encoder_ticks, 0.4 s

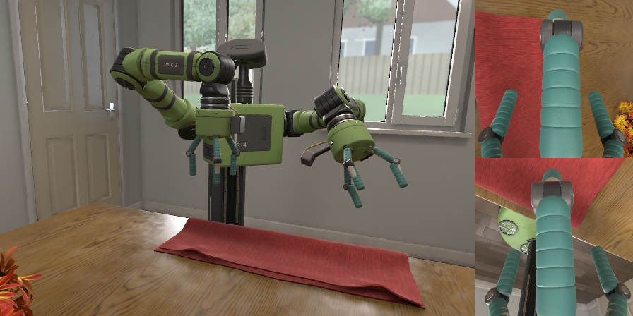R joints -45 135 51 94 119 -84 20, 482 -267 897, 0 0 -100, 28 -96 0, 92. L joints 98 4 -90 61 -118 67 -35, 700 -29 896, 68 -9 -72, 72 -11 69, 92. Torso joints 536. Camera 1087 -477 1042, -90 40 -16, 40 92 2
1531,3579,2623,3120,3405,1088,2279,92,3167,2099,1020,2745,710,2809,1648,92,536

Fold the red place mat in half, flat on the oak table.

1540,3580,2626,3132,3412,1082,2290,92,3174,2114,1023,2770,714,2821,1653,91,536
